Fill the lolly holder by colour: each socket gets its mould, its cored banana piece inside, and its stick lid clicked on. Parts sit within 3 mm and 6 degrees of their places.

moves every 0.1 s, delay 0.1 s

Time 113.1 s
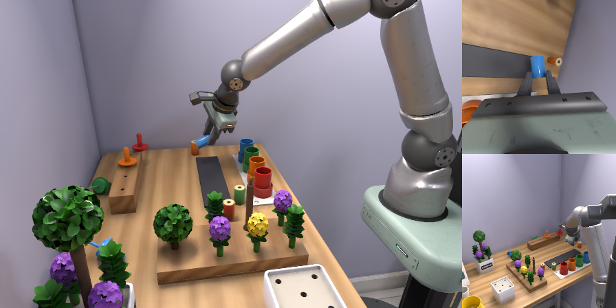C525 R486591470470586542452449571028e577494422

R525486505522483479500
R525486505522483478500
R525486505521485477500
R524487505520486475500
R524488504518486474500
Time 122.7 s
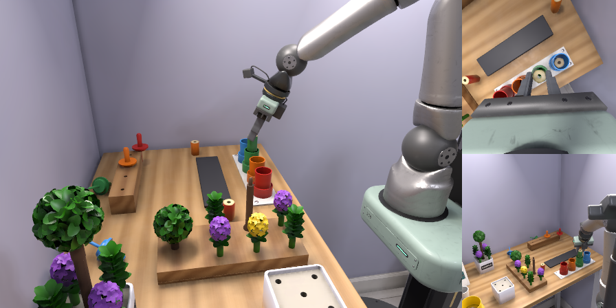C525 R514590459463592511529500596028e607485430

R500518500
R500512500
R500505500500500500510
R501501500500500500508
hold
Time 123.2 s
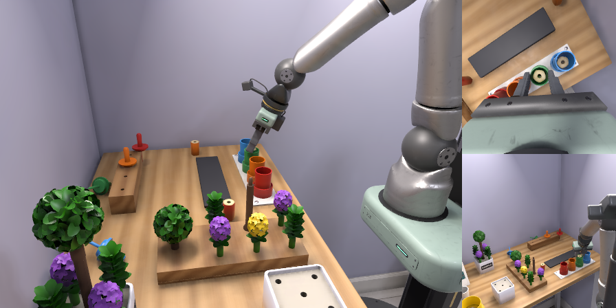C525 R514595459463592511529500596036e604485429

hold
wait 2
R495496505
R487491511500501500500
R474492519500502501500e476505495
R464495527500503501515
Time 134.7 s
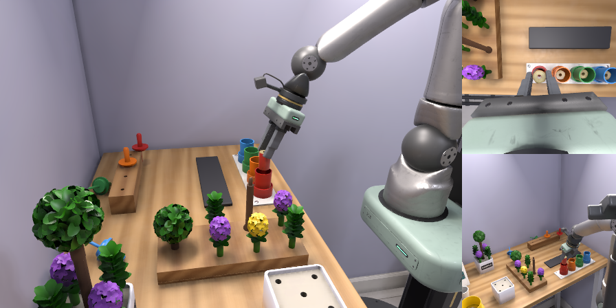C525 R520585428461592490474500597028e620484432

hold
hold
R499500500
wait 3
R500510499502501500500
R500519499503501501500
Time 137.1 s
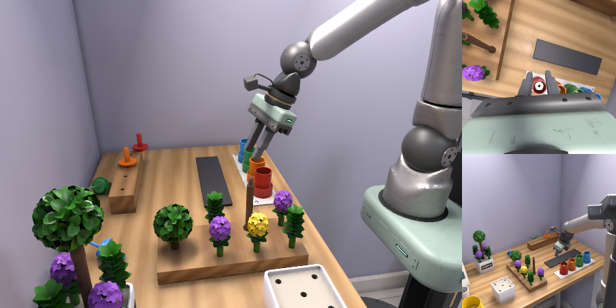C525 R508580419460592495444480580026e610484426

R466496476515471502500
R467497476514471501500
R466497476514471501500
R467497476514471501500
R467497476515471501500
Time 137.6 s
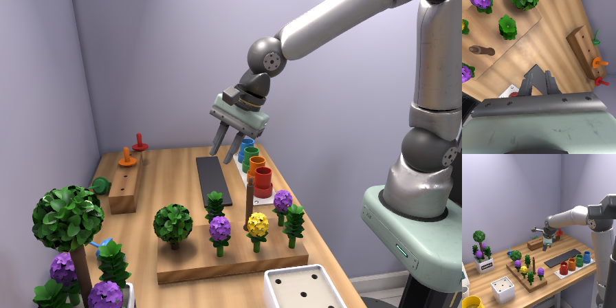C525 R489578406460592499412462530026e593488418

R466498477515471501500
R466498476514471501500
R467497476514471500500e472514485
R467497476515472500500
R467497476515471500500
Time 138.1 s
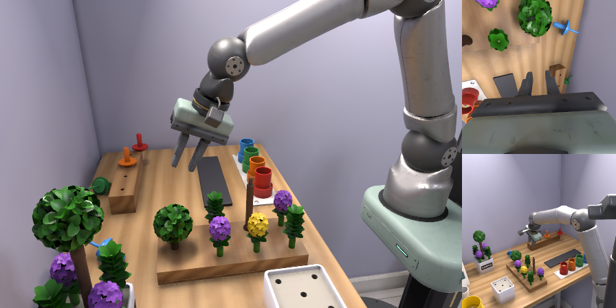C525 R471577392460592502413463468026e576496410

R467497477514471500500
R466498477514471500500
R466500476515471499500
R465505476515472499500
R465511477514472499500
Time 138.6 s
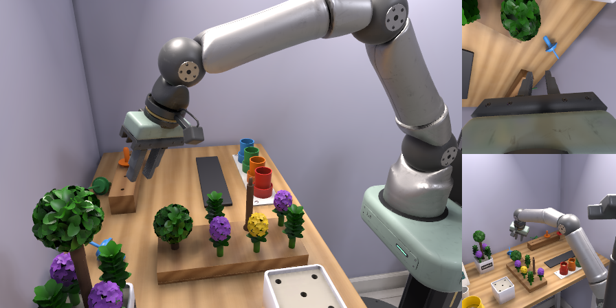C525 R450576378459591506450484415026e558510404

R466523480513475499500
R470532485510480500500
R477537490506487500500
R484536496503493500500
R491528499502497500500
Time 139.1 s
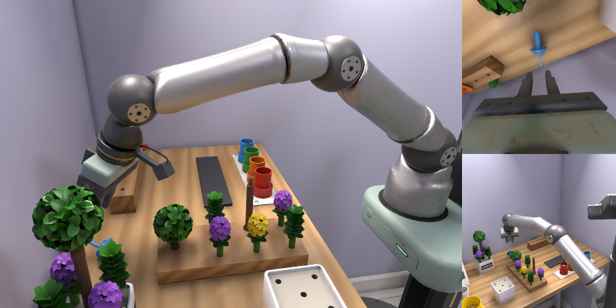C525 R436591371459591508479499402026e543530399

R496518500
R498509500
hold
R500500500
hold
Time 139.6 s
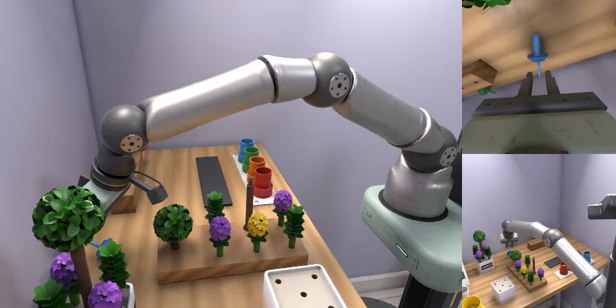C525 R434599371459591509481500402026e542533398

hold
hold
R499510500
R498520500
R497522500
R497516500
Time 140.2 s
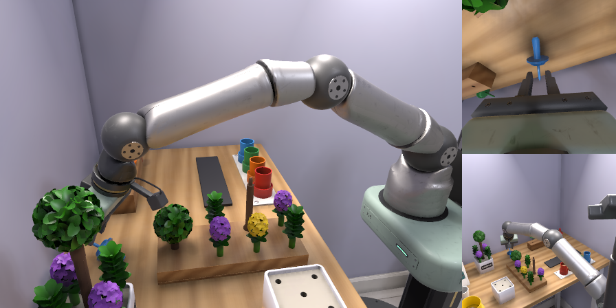C525 R434605371459591509481500402026e541535398

R498509500
hold
R500499500
R500500500500500501475
hold
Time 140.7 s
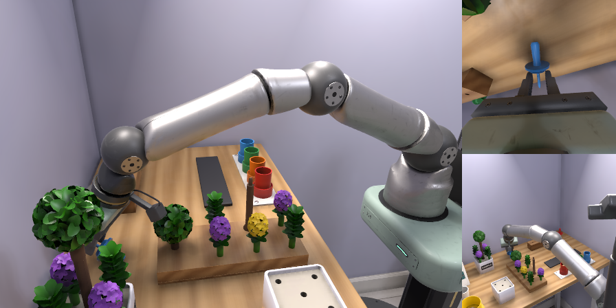C525 R433608371459591509480500402024e540536398

hold
hold
hold
hold
R500489501
R501477503499501499500
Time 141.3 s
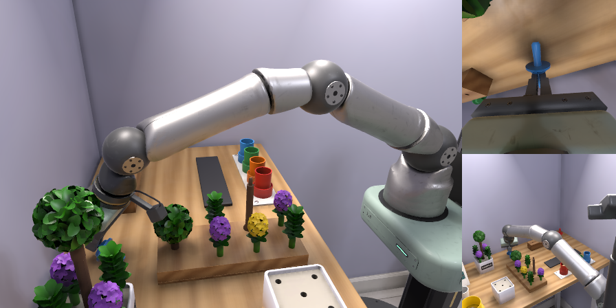C525 R433604371458590509480500402005e541535398

R506473513495504496500
R511477525491508494500
R515484537488513491500
R518493543486516489500
R519500545486516487500
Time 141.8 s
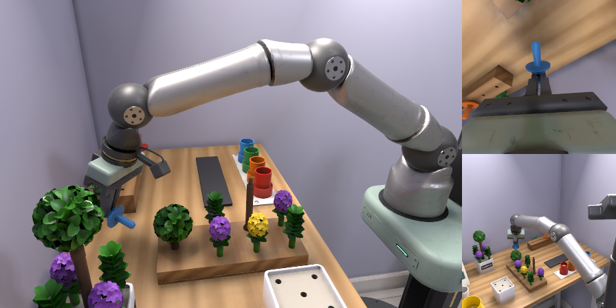C525 R441596389473596497458485410005e543526411

R520502546487516486500e501492531
R520504546488517486500
R520503546488518486500
R520503545489517485500
R519504546490517484500
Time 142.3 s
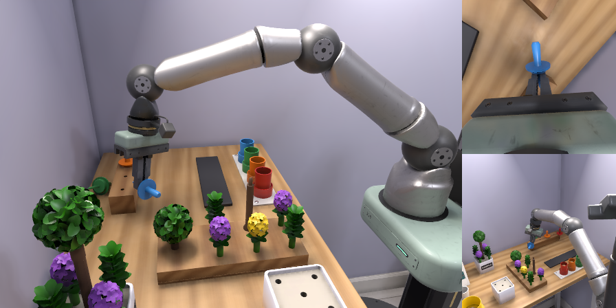C525 R451597411494598481430482431005e543523429

R519505545491517483500
R519507544492516484500
R517514539494514485500
R514518532496511487500
R509519520497507492500
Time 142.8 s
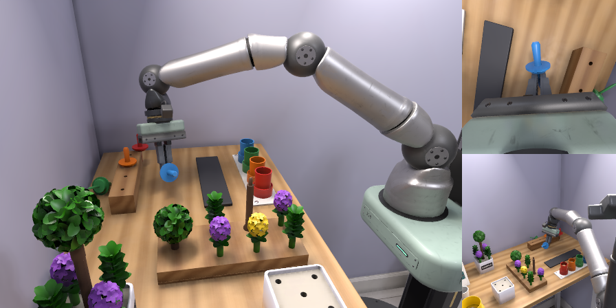C525 R460603434514593467411498455005e540529443

R504516509499503497500
R501509502
hold
R500500500500500500500
hold
R500501500
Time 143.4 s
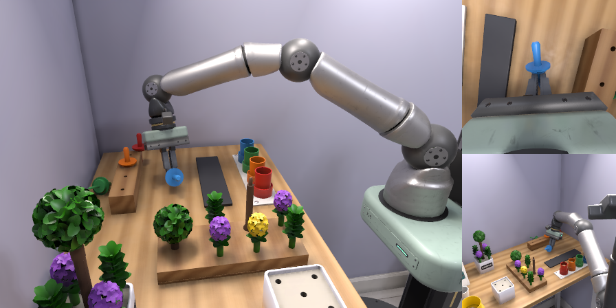C525 R461607436516593466409500458005e539532445

R500505501
R500510501
R500511500
R501509500
R500506500
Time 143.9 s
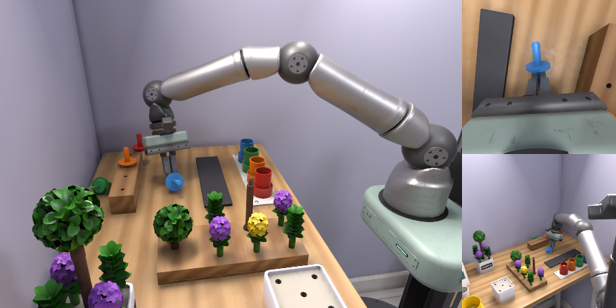C525 R461612436516593466409500457005e538533445

R500503500
hold
hold
R500500500500500500512
hold
hold
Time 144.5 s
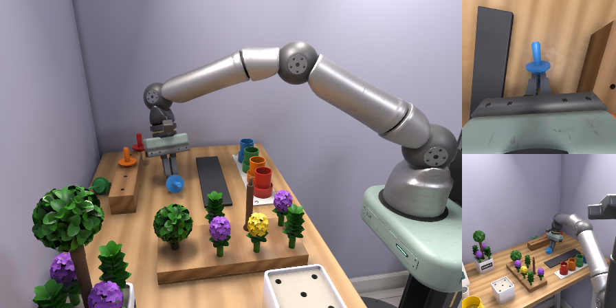C525 R461612436516593466409500458017e538533445

hold
R499495503
R496487508
R494480513
R493477515
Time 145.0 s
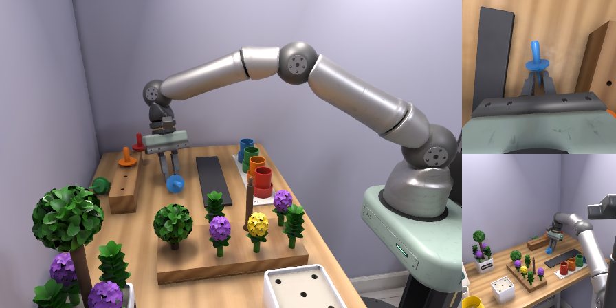C525 R460608439516593466409500458017e538534446

R495478511502500500500
R498484505505500502500
R501489496512500506500
R505493488521500510500
R507495483526500512500
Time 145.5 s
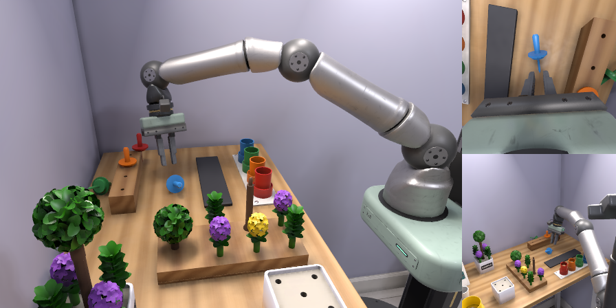C525 R459599441510597479409500458017e543524440

R508496484528500513500
R507497484529500513500
R508497483529500513500e524480446
R507498483529500513500
R507498484528500513500
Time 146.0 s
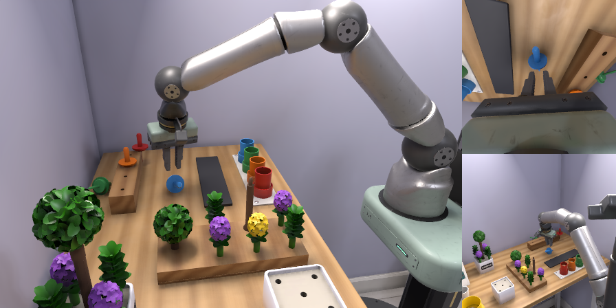C525 R464598431483592536409500458017e557509412

R506499486524500511518
R504502490517500508500
R502503495510500505500
R500502499505500502500
R500501500
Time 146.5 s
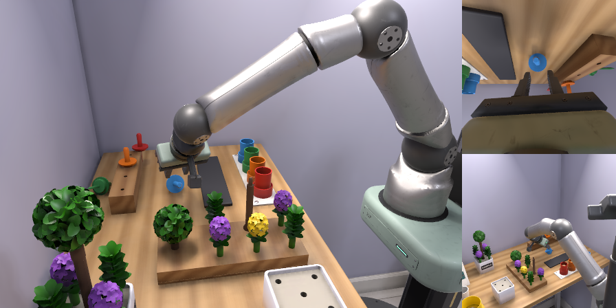C525 R466598427472575559409499458035e561511397

hold
hold
hold
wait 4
R501501501
hold
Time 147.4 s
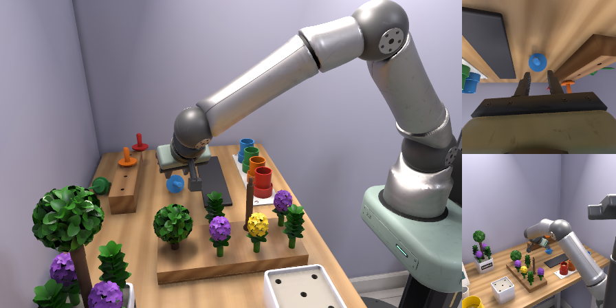C525 R466598427472575560409500458035e561511397

R500500500
hold
R500501500
R499507502
R499514505500499500500
R498519506
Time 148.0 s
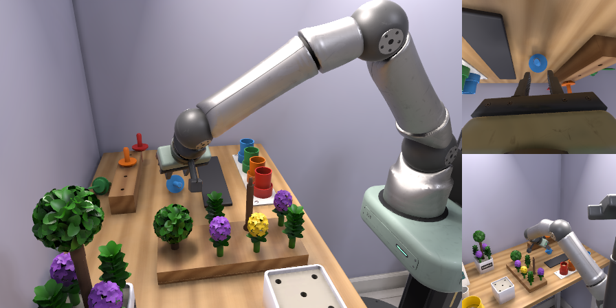C525 R465602428472575560410500457035e560512397

R498519506500499500500
R498516505
R499510504
R499505501
hold
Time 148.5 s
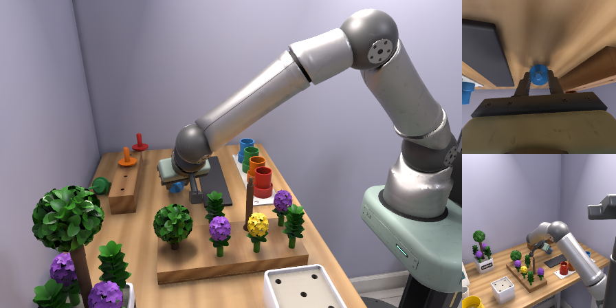C525 R465609430471575560410500456035e557515396

hold
R500500500500500500465
hold
hold
hold
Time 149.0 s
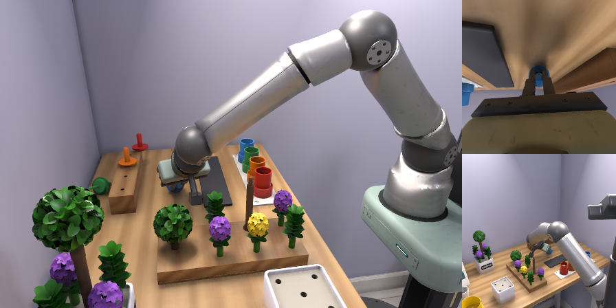C525 R464609430471575560410500456014e557515396

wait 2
R501488500500500501500
R502476502499502502500
R508470508494509507500
R514470515489516513500
R520474518487520516500
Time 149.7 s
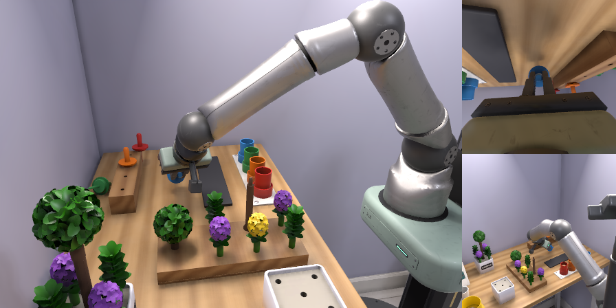C525 R467599433470576558407490465014e564507400

R521480519486522517500
R520486520485523517500
R521488521484524517500
R521490520484524516500
R521491520484524514500
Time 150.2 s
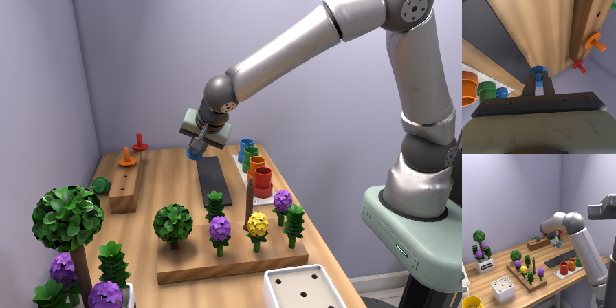C525 R478589444467581548411456515014e577496408

R520491520484524514500e520488511
R520491520484524514500
R521491519484525513500
R521491521484525512500
R521490520484525512500
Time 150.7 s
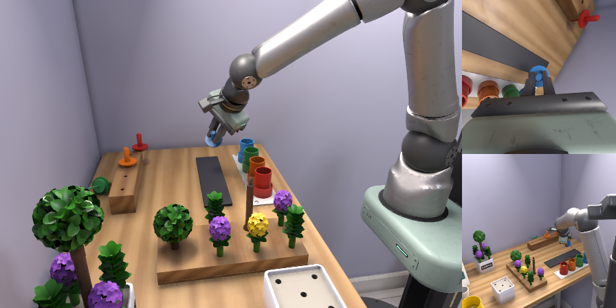C525 R490584455465586538444449565014e589490415

R521490520483526511500
R521491520483526510500
R520492520483525510500
R521492520483526510500
R521493520483526509500
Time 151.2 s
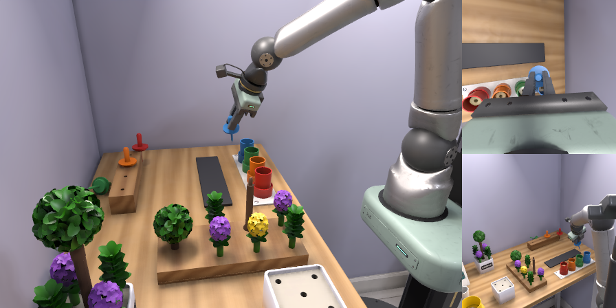C525 R501579466463589527495469595014e601486425

R520496519483526507500
R519499518484524506500
R514504514488518505500
R509507509493511503500
R504506504497505501500
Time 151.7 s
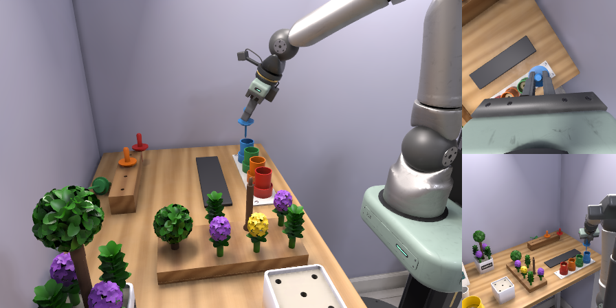C525 R511579475461590518538498593014e607485429

hold
hold
R499500500500500500500
hold
hold
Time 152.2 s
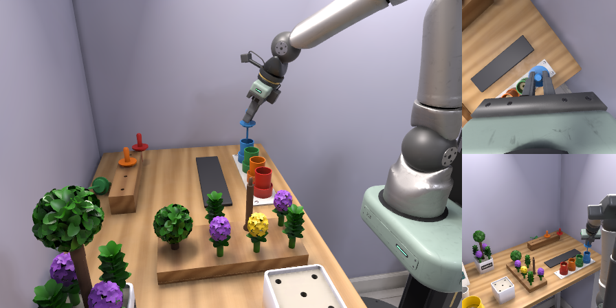C525 R512580476461590517540500591014e606485429

R501507500
R501514500
R500517500
R500518500
R500518500
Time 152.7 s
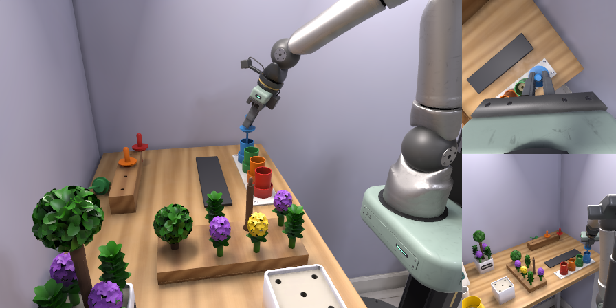C525 R512586476461590517540500591014e602486428

R499517501
R499515501
R500513500
R500512500
R498512500
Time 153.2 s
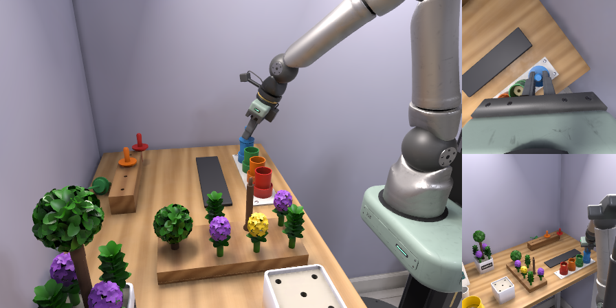C525 R511594476461590518540500591014e596487427

R499514500
hold
R500506500
R501499499
R502495499
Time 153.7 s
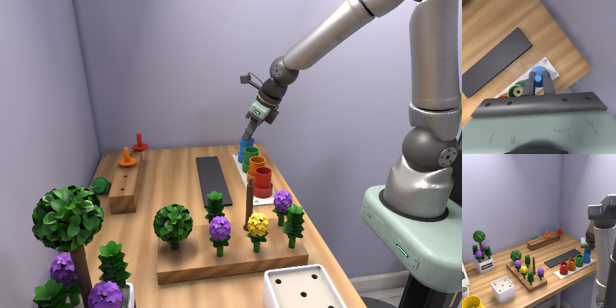C525 R511594476461590517540500592014e596487427

R501492500
R500494500
hold
hold
hold
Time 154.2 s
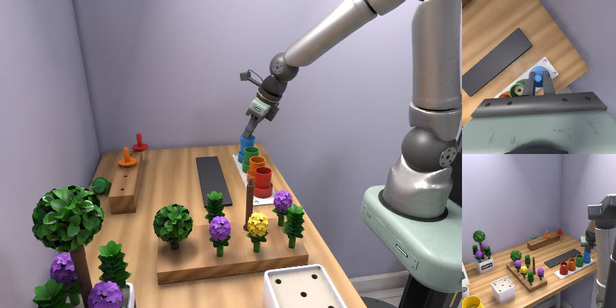C525 R512592476461590517540500591014e598487427

hold
hold
R500499500
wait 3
R500503500
R499507500
R499506500
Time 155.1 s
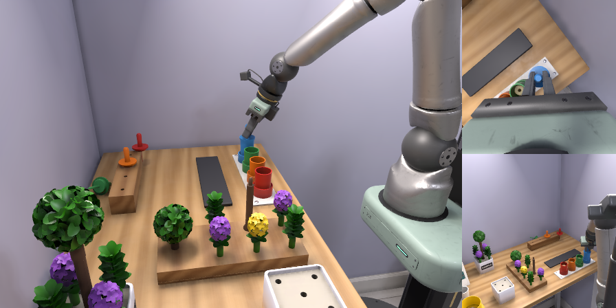C525 R511593476461590517540500591014e596487427

R500503500500500500516
hold
hold
hold
R500498500
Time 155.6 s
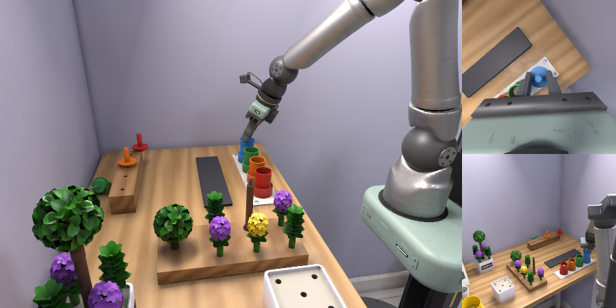C525 R511594476461590518540500591030e596487427

R500488500
R500475499
R498465498499501500500
R494462495497503501487
R482469487494507502500
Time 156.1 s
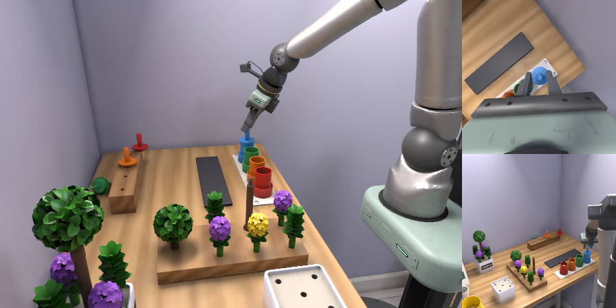C525 R510580475461590516542502591017e605485429

R469479480490512502500
R458493476487515502500e464508481
R455503475485517503500
R453510474484517502500
R454512475484517502500
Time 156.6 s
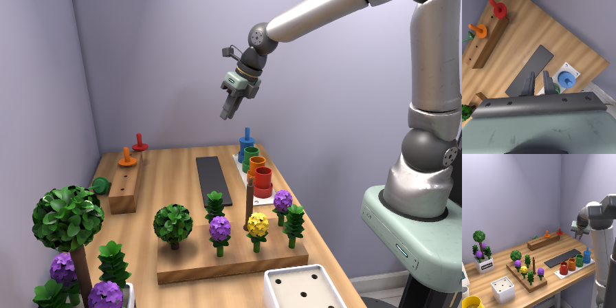C525 R488576462461592505565524572017e587490421

R453513475484517502500
R454512475485517501500
R454513476485517500500
R454513475484517500500
R454512476484518499500
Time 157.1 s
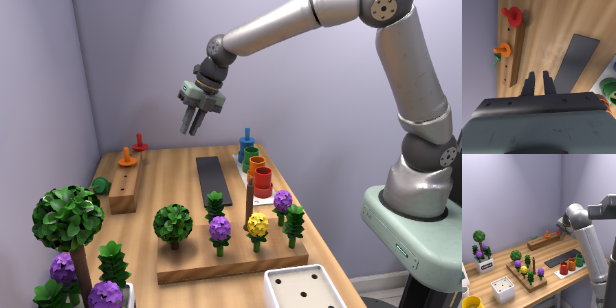C525 R465583449460591492582540540017e564503416

R454512476484518499500
R454512475484517498500e464534498
R454512476485517498500
R453512476485517497500
R454512476484516497500
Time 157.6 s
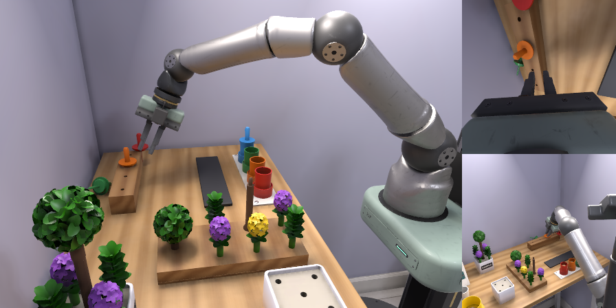C525 R439590435459589479591541498017e544523416

R457513478485515497500
R462512481487513497500
R472511487491509498500
R482509493495506499500
R491503497
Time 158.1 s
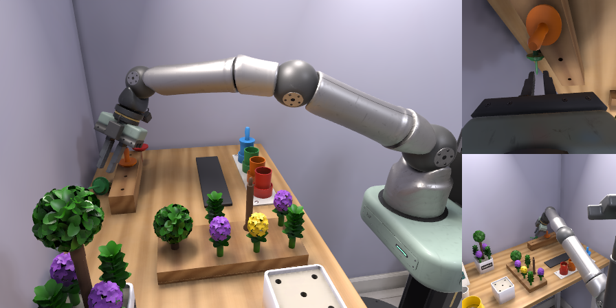C525 R420597425459586469590531469017e532544423

R497501500
hold
hold
R498506499
R496513498
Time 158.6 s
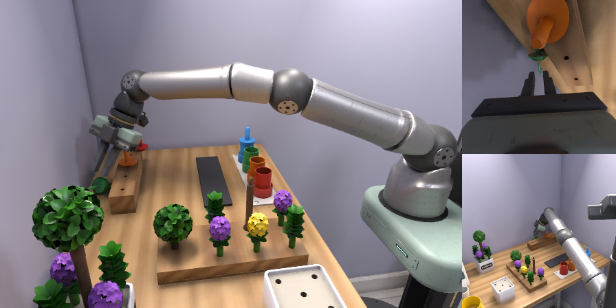C525 R418597424458585469589531467017e531545423

R494518498
R493518498
R494517498
R496512499
R498505500
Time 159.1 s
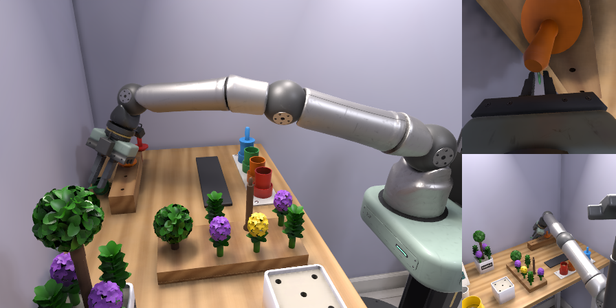C525 R415607423458585469589531467017e528552425

hold
hold
R500500500500500500483
hold
hold
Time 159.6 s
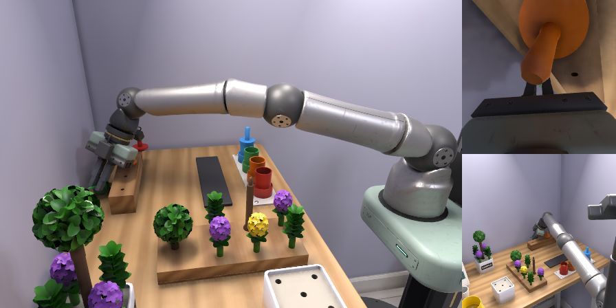C525 R415607423458585469589531467005e528553425

hold
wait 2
R499492498
R498482495
R500471496
R504463499
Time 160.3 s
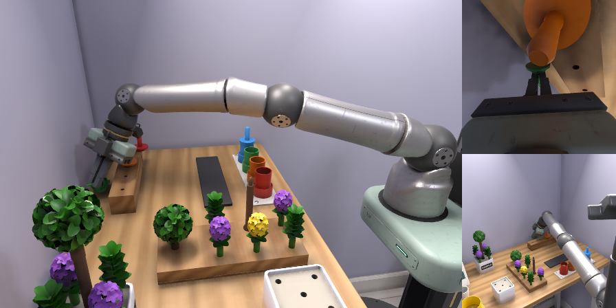C525 R414602422458585469589531467005e528552426

R509456500500500499500
R514455501501501497500
R521465506505503493500
R527479510508505489500
R531498514512507484500
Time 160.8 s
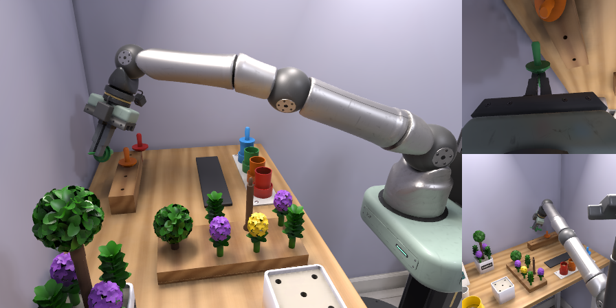C525 R422581423464589474590527465005e532541425

R534514519516509480500
R534526520517510479500
R535531520517510481500e497509478
R537533520518509482500e501506468
R540533518518509483500
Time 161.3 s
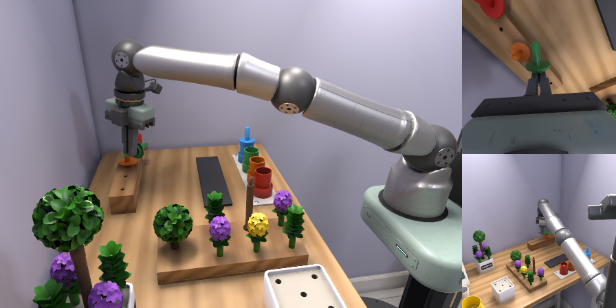C525 R443593435499600509588506453005e532544414

R539532517517509484500
R534529515516508486500
R523524511512505490500
R514517507507502495500
R506509503503501498500
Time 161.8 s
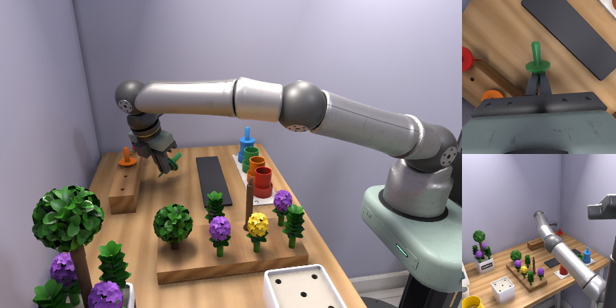C525 R458605441521593531583500444005e534548402

hold
hold
hold
R500505500
R500510500
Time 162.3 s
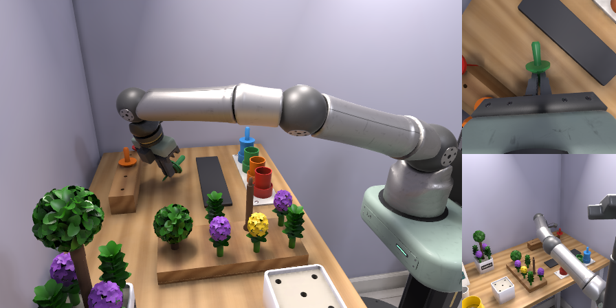C525 R459607442522592532582500443005e533549401

R500511500
R500510500500501500500
R500506500
R500503500
hold
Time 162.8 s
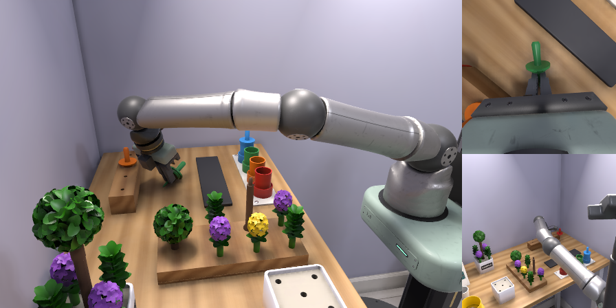C525 R459612442522592532582500442005e533550401

hold
hold
R500500500500500500512
hold
hold
hold
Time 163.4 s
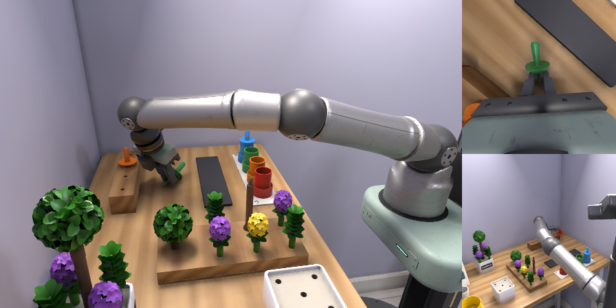C525 R459612442522592532582500442017e533550401

R498495497
R494485491
R491477487
R490476487
R494480492497500502500
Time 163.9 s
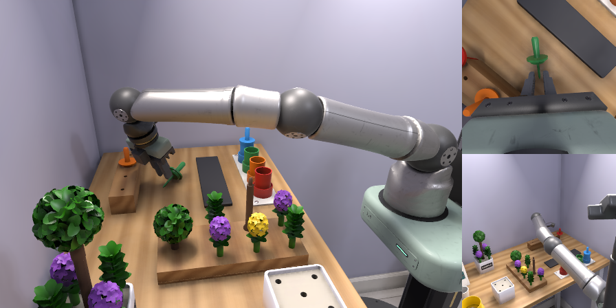C525 R455603437522592532582500443017e532551405

R500485500493500505500
R505488507489500508500
R507494510486500509500
R509497512485500510500
R509498512485500511500e516469503
